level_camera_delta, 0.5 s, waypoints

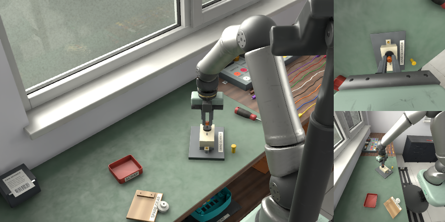R 96 934 1129, 0 100 0, 99 0 -11, 13. Base. Camera 1026, -3 61 79, 100 6 0

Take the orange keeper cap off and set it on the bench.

R467504510500500500487
